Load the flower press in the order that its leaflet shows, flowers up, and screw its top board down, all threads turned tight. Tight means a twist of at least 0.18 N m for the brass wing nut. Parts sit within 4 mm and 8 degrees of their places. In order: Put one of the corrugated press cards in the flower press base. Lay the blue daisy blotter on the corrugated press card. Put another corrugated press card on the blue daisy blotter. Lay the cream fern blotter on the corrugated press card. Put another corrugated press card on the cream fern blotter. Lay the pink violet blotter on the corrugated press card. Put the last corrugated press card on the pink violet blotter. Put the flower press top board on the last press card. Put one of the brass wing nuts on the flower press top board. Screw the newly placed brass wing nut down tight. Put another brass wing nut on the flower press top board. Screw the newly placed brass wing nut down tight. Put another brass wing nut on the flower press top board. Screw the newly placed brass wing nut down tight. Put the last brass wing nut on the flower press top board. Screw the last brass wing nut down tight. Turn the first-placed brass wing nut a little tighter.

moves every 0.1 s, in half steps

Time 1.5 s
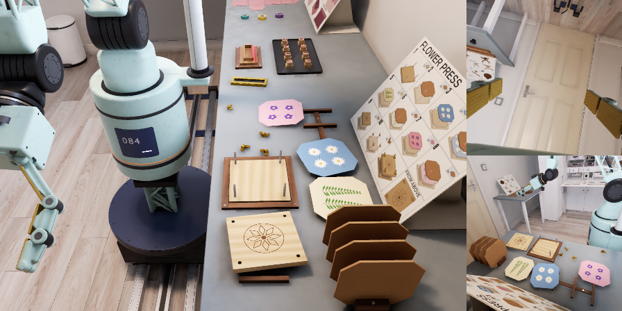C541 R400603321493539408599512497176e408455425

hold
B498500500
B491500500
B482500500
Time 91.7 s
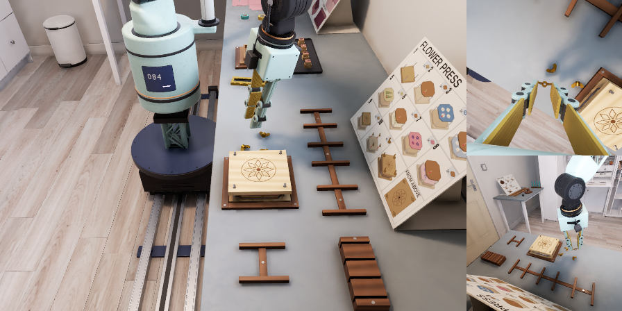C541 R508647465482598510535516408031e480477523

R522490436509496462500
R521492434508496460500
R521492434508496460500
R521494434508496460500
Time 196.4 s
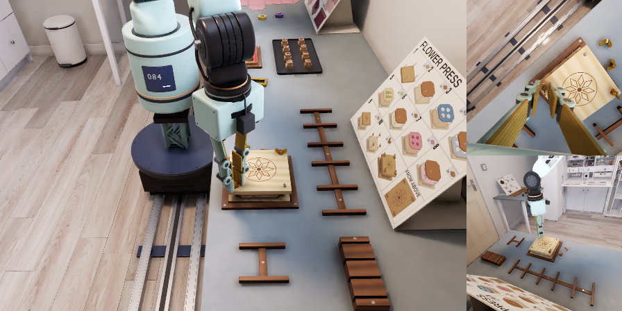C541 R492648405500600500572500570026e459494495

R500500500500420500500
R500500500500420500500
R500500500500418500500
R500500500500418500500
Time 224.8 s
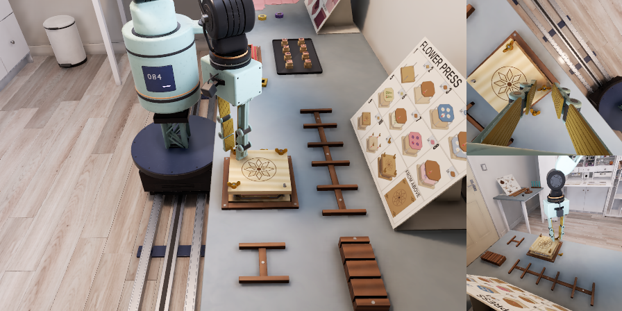C541 R493648435500600500435500576038e460478510

R500500500500420500500
R500500500500418500500
R500500500500418500500
R500500500500418500500
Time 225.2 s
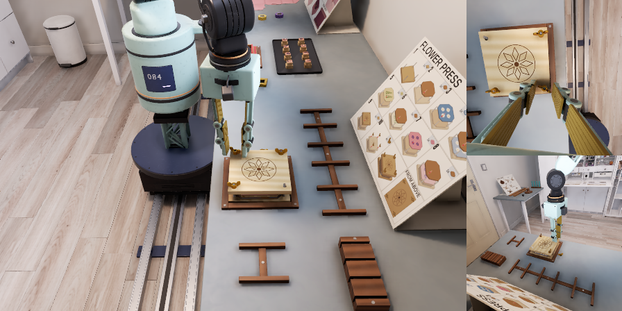C541 R493648435500600500401500515038e460478510

R500500500500420500500
R500500500500420500500
R500500500500418502500
R500500500500418502500
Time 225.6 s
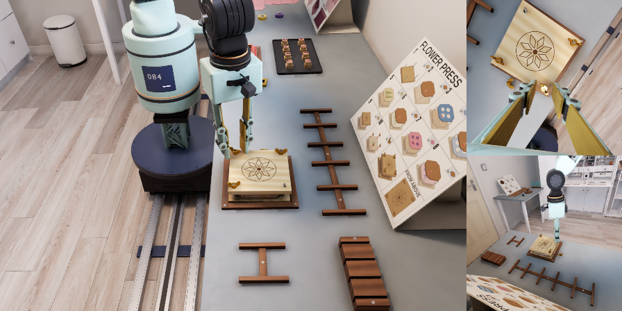C541 R493648435500600500411500455038e460478510

R500500500500418500500
R500500500500420500500
R500500500500418500500
R500500500500418500500
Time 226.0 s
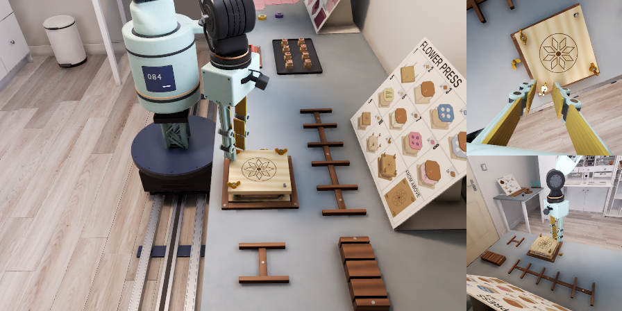C541 R493648435500600500454500411038e461478510

R500500500500420500500
R500500500500420500500
R500500500500418500500
R500500500500418500500
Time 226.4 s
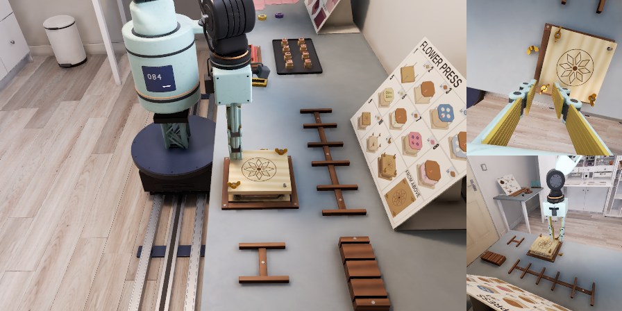C541 R493648435500600500515500401038e461478510

R500500500500418500500
R500500500500418500500
R500500500500418500500
R500500500500418500500
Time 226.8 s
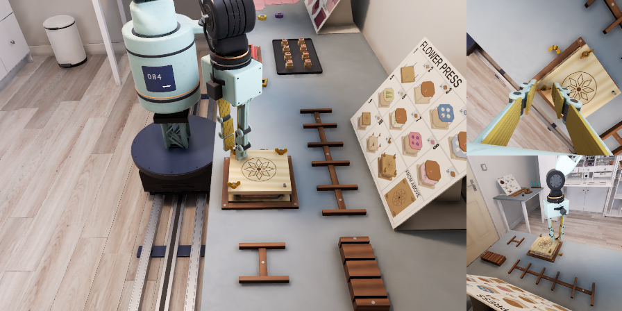C541 R493648435500600500570500429038e461478510

R500500500500420500500
R500500500500420500500
R500500500500418500500
R500500500500418500500
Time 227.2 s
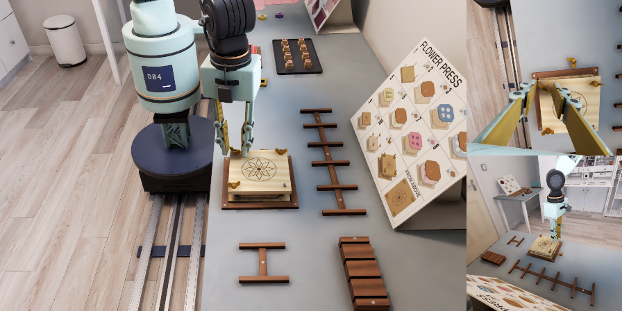C541 R493648435500600500599500483038e461478510

R500500500500418500500
R500500500500438500500
R500500500500472500500
hold
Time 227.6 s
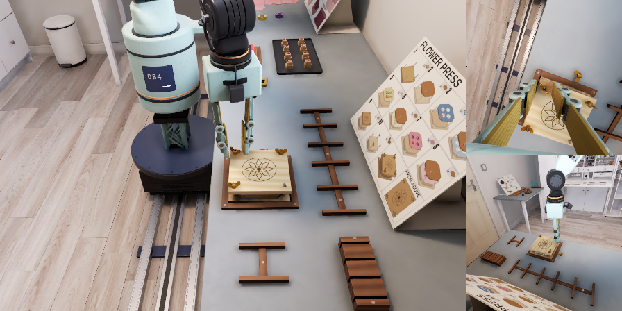C541 R493648435500600500598500520038e461478510

hold
R500500500500502500476
hold
R500500500500504500500
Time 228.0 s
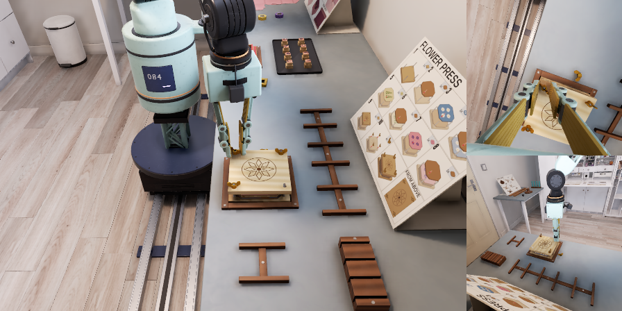C541 R493648435500600500598500519025e461478510

R500500500500510500500
R500500500500538500500
R500500500500566498500
R500500500500580498500
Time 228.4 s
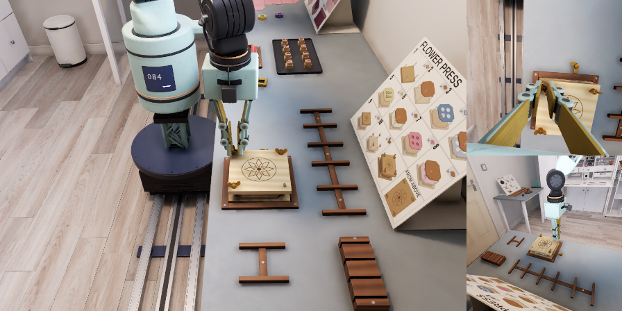C541 R493648435500600500599500484015e460478510

R500500500500582500500
R500500500500580500500
R500500500500580500500
R500500500500582500500
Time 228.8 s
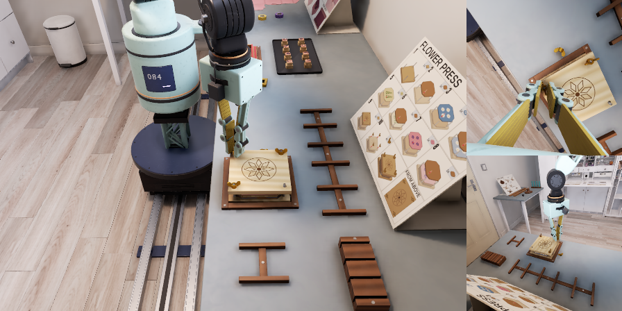C541 R493648435500600500571500430015e460478510

R500500500502582500500
R500500500500580500500
R500500500500580500500
R502500500500580500500
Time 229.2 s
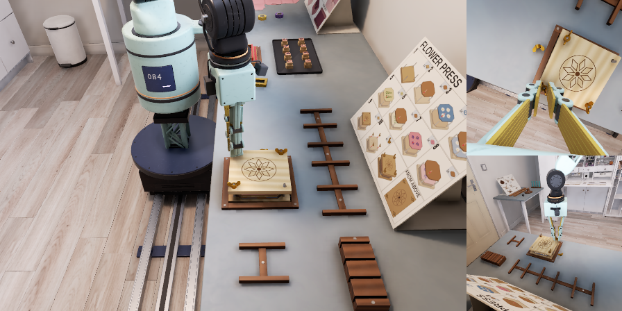C541 R493648435500600500517500401015e460478510

R500500500500580500500
R500500500500580500500
R500500500500580500500
R500500500500580500500
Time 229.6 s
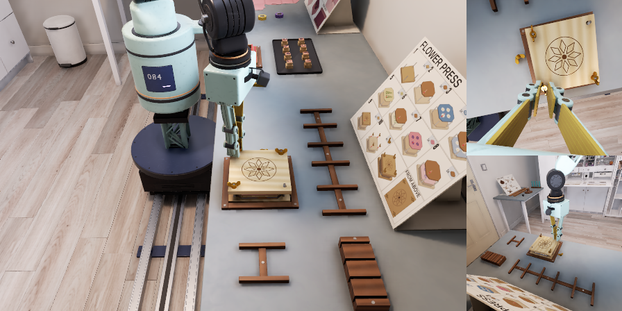C541 R493648435500600500457500410015e460478510

R500500500500582500500
R500500500500582500500
R500500500500580500500
R500500500500580500500
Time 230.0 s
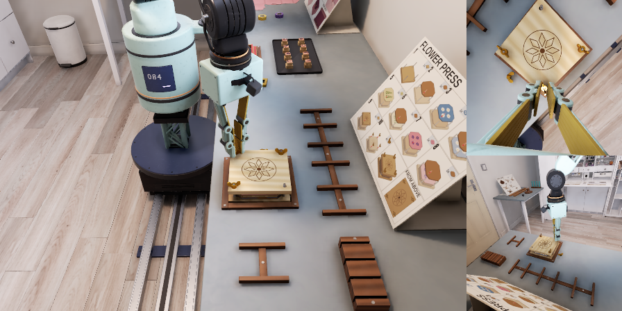C541 R493648435500600500417500445015e461478510

R500500500500580500500
R500500500500580500500
R500500500500582500500
R500500500500582498500
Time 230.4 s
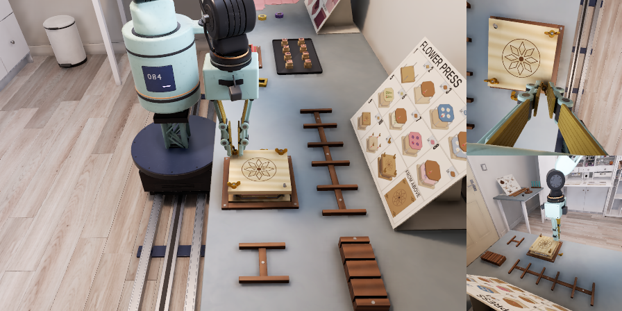C541 R493648435500600500400500503015e461478510

R500500500500580498500
R500500500500580500500
R500500500500580500500
R500500500500580500500
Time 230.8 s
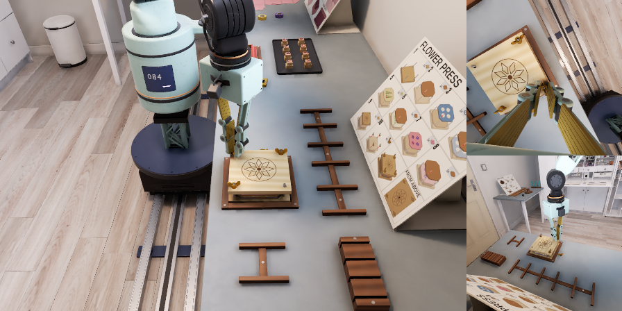C541 R493648435500600500420500561015e460478510

R500500500500580500500
R500500500502580500500
R500500500500580500500
R500500500500582500500
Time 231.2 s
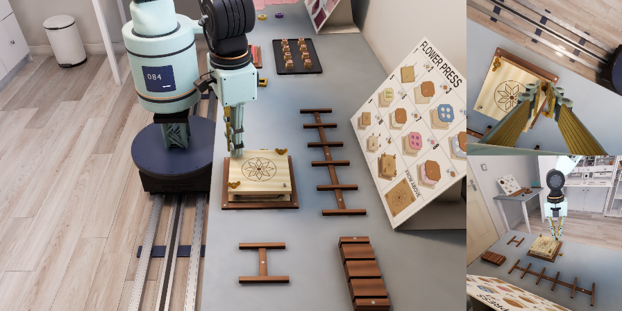C541 R493648435500600500477500597015e461478510

R500500500500582500500
R500500500500580500500
R500500500500580500500
R500500500500580500500
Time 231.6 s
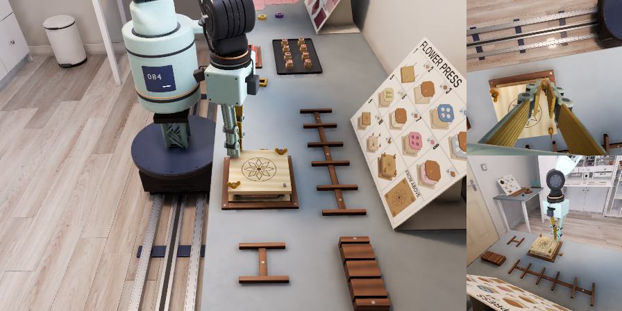C541 R493648435500600500538500592015e461479510

R500500500500580500500
R500500500500580500500
R500500500500570500500
R500500500500540500500
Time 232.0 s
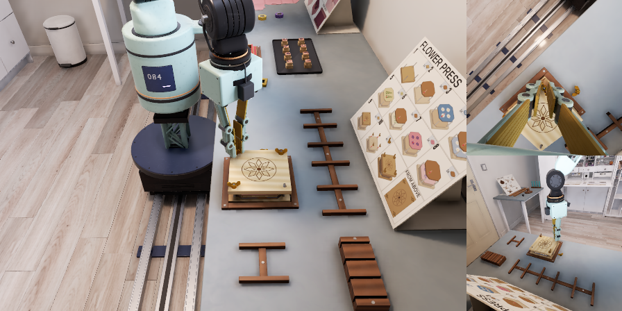C541 R493648435500600500581500559015e460479510

R500500500500512500500
hold
hold
R500500500500466500523
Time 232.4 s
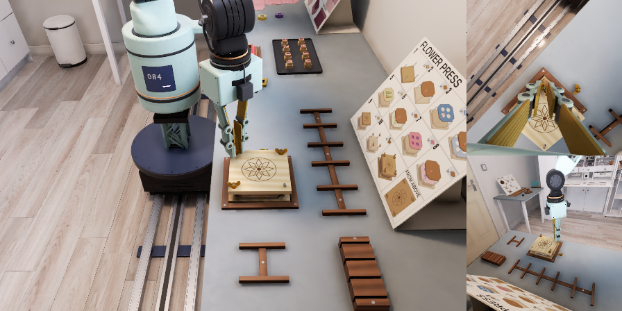C541 R493648435500600500580500560014e460479510

R500500500500432500500
R500500500500420500500
R500500500500422500500
R500500500500422500500
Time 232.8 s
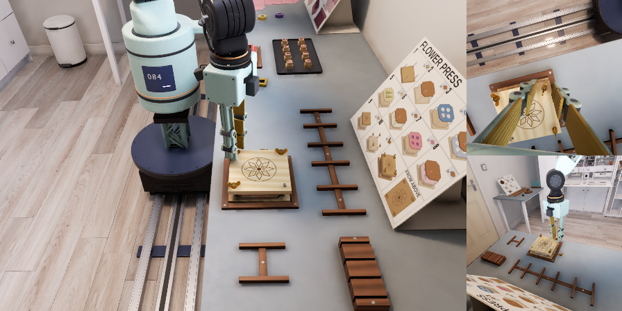C541 R493648435500600500532500595038e461479510

R500500500500422500500
R500500500500422498500
R500500500500420498500
R500500500500420500500
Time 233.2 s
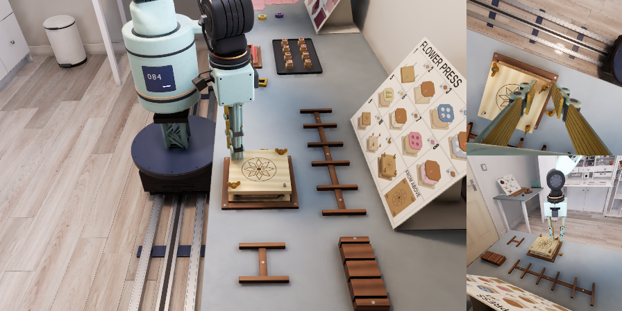C541 R493648435500600500473500596038e460478510

R500500500500420500500
R500500500500418500500
R500500500500420500500
R500500500500422500500
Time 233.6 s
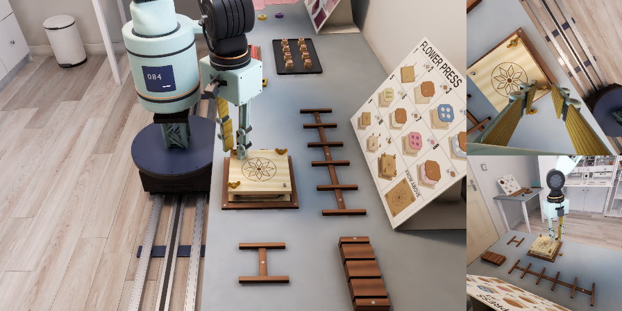C541 R493648435500600500422500563038e460478510

R500500500500422500500
R500500500500422500500
R500500500500422500500
R500500500500422500500
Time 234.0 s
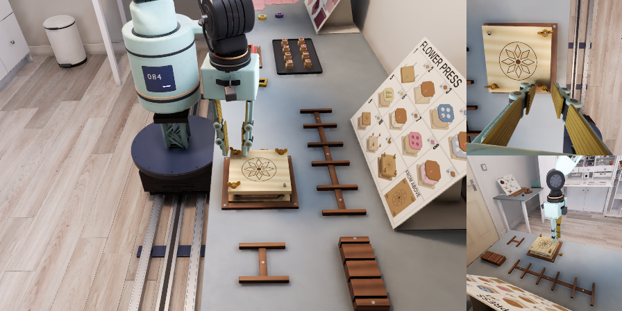C541 R493648435500600500400500507038e460478510

R500500500500422500500
R500500500500422500500
R500500500500422500500
R500500500500422500500
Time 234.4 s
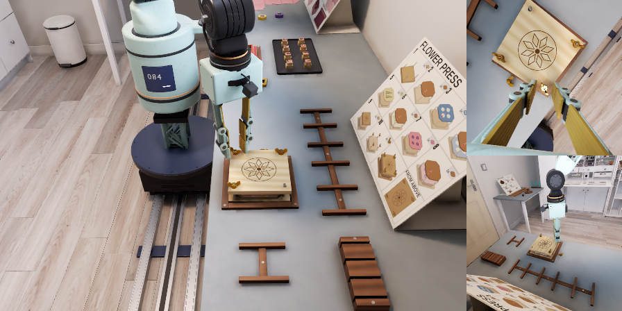C541 R493648435500600500414500450038e460478510

R500500500500420500500
R500500500500420500500
R500500500500422500500
R500500500500420500500
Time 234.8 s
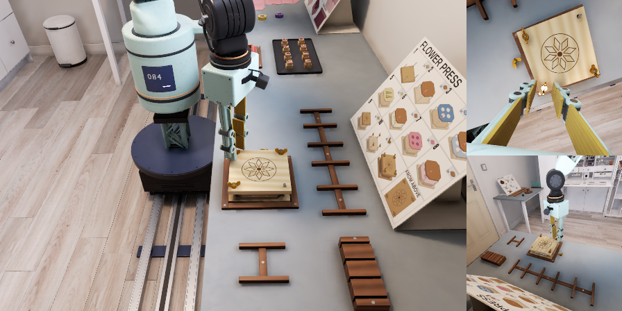C541 R493648435500600500458500409038e461479510

R500500500500420500500
R500500500500420500500
R500500500500422500500
R500500500500422498500
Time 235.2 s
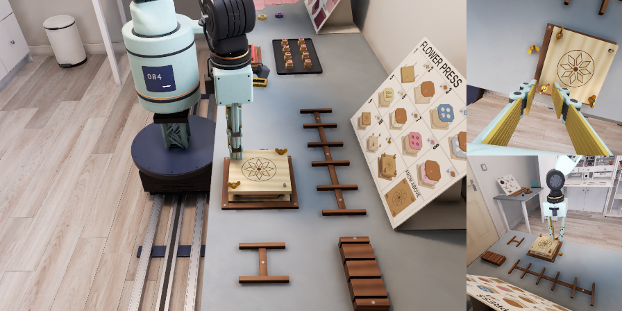C541 R493648435500600500518500402038e461479510

R500500500500422498500
R500500500500422500500
R500500500500420500500
R500500500500420500500
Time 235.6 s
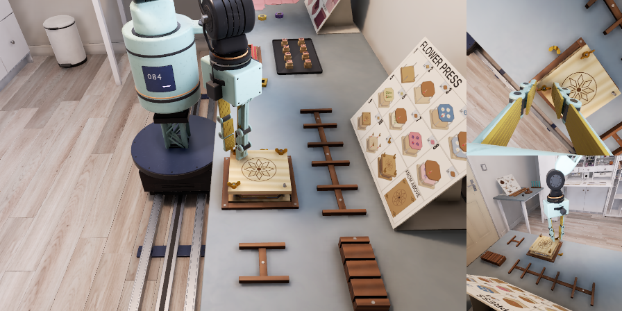C541 R493648435500600500571500429038e460478510

R500500500500422500500
R500500500500422500500
R500500500500422500500
R500500500500422500500
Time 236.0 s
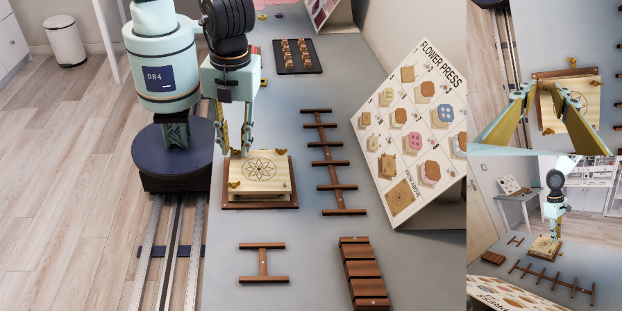C541 R493648435500600500597500474038e460479510

R500500500500422500500
R500500500500432500500
R500500500500462500500
hold
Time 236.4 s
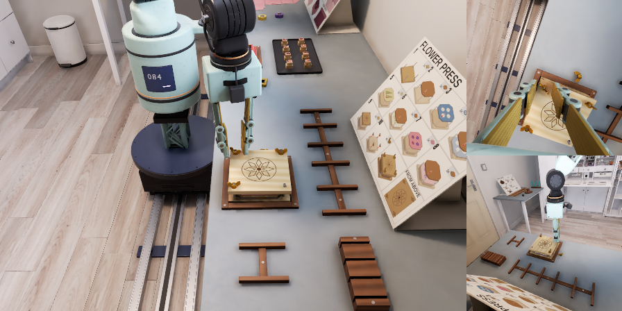C541 R493648435500600500598500522038e461479510

hold
R500500500500502498476
hold
R500500500500504500500
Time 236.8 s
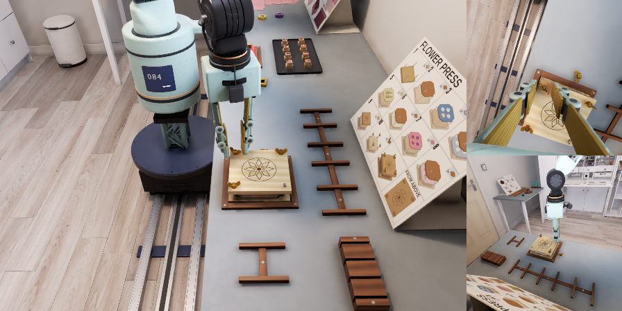C541 R493648435500600500598500520031e460478510

R500500500500512500500
R500500500500538500500
R500500498500566500500
R500500500500580500500
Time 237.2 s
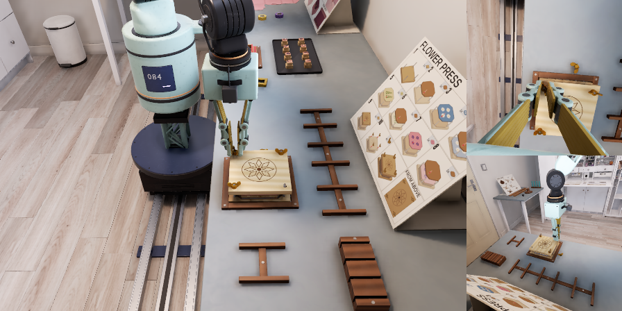C541 R493648435500600500599500485014e460478510

R500500500500582500500
R500500500500582500500
R500500500500580500500
R500500500500580500500
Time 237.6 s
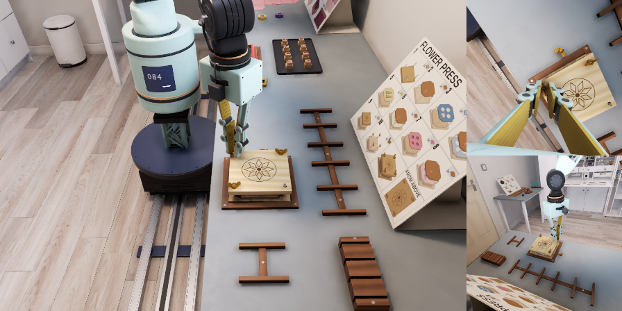C541 R493648435500600500572500430014e460478510

R500500500500582500500
R498500500500582500500
R498500500500580500500
R500500500502580500500
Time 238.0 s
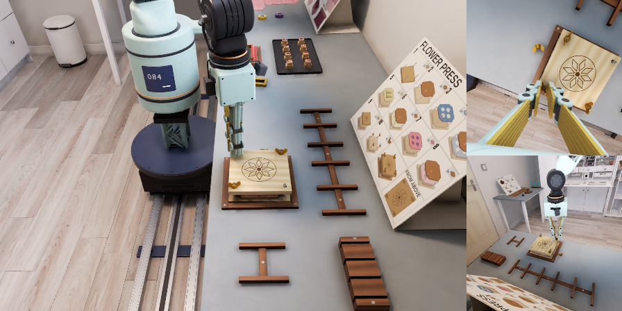C541 R493648435500600500518499402014e460478510

R500500502502582500500
R500500500500582502500
R500500500500580502500
R500500500500580500500
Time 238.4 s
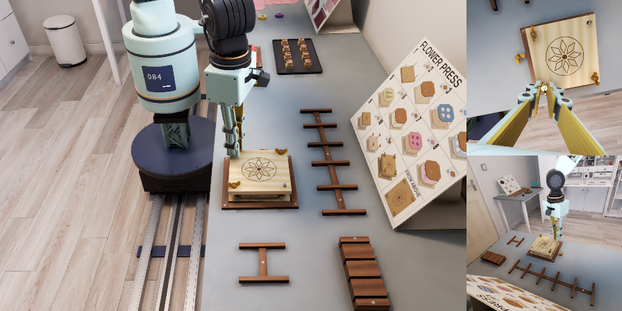C541 R493648435500600500458500409014e461479510

R500500500500582500500
R500500500500582500500
R500500500500580500500
R500498500500580500500
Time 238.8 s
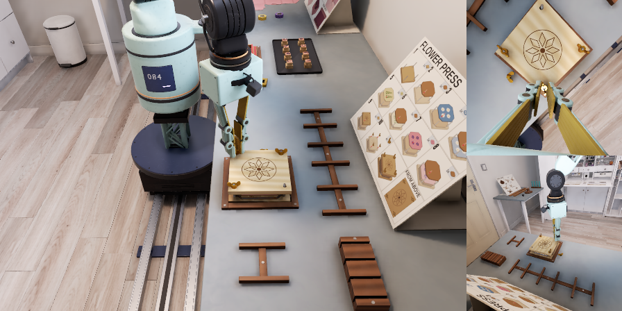C541 R493648435500600500417500444014e461478510

R500500500500580500500
R500500500500580500500
R500500500500582500500
R500500500500582500500
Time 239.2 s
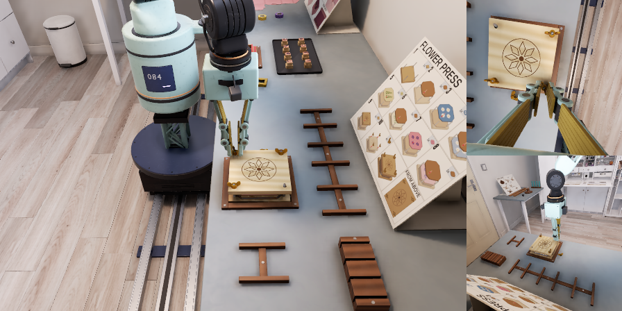C541 R493648435500600500401500511014e461478510

R500500500500580500500
R500500500500580500500
R500500500500582500500
R500500500500580500500
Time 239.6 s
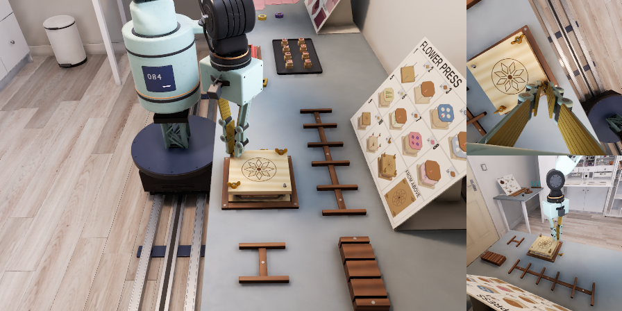C541 R493648435500600500425500566014e461478510

R500500500500580500500
R500500500500582500500
R500500500500582500500
R500500500500580500500
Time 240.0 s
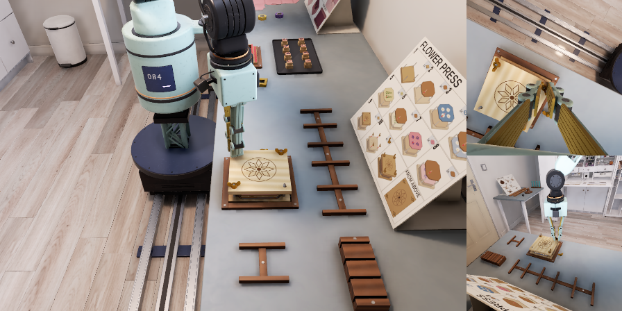C541 R493648435500600500471500596014e461479510

R500500500500580500500
R500500500500580500500
R500500500500580500500
R500500500500580500500
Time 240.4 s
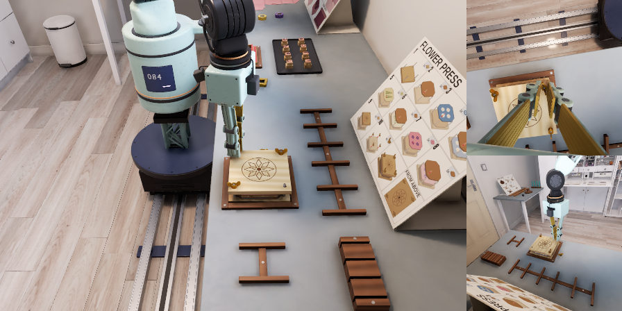C541 R493648435500600500531500595014e461479510

R500500500500582500500
R500498500500582500500
R500498500500570500500
R500500500500540500500
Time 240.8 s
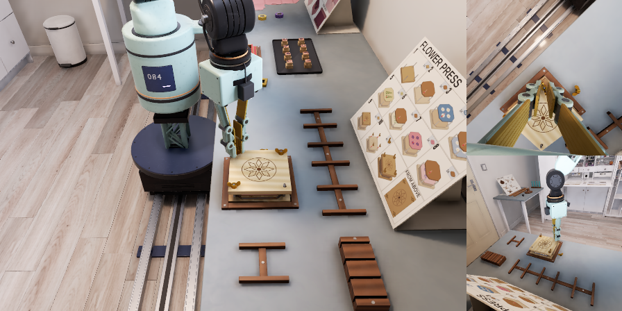C541 R493648435500600500581500559014e460479510

hold
hold
R500500500500464500524
R500500500500430500500
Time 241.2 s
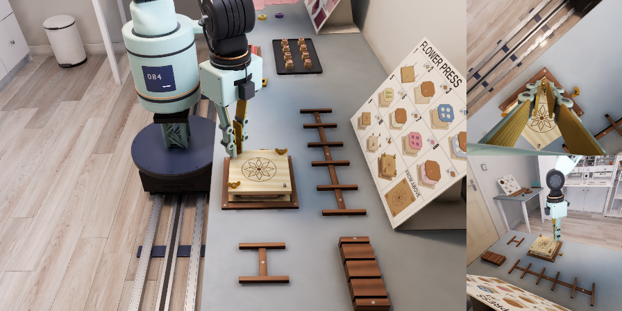C541 R493648435500600500570500571014e460479510

R500500500500418500500
R500500500500418500500
R500500500500418500500
R500500500500418500500
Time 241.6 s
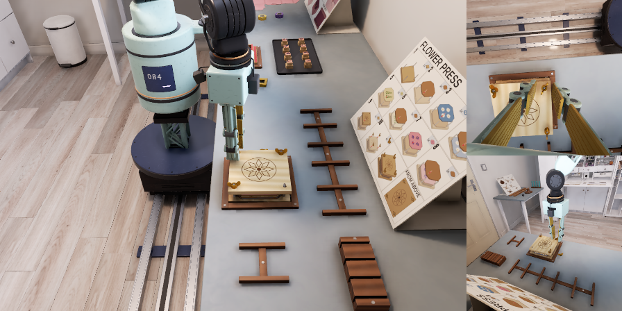C541 R493648435500600500515500599038e461479510

R500500500500418500500
R500500500500418500500
R500500500500420500500
R500500500500420500500
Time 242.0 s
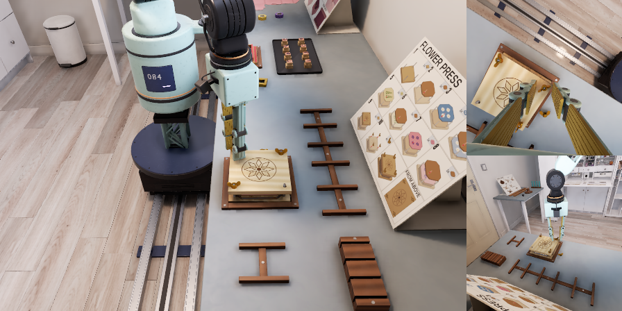C541 R493648435500600500455500589038e461478510

R500500500500418500500
R500500500500418500500
R500500500500418500500
R500500500500418500500
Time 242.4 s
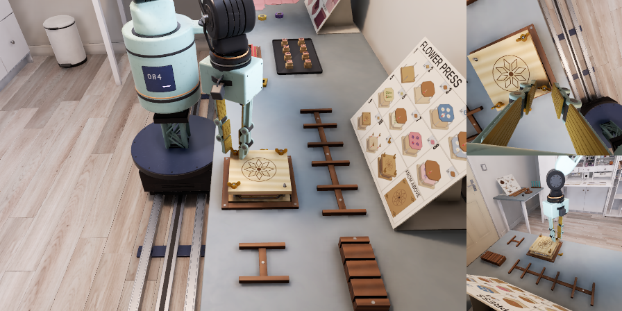C541 R493648435500600500411500545038e461478510

R500500500500420500500
R500500500500420500500
R500500500500418500500
R500500500500418500500
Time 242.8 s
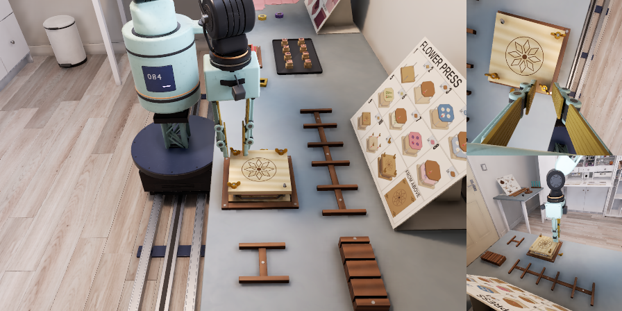C541 R493648435500600500401500485038e460478510

R500500500500418500500
R500500500500420500500
R500500500500420500500
R500500500500418500500
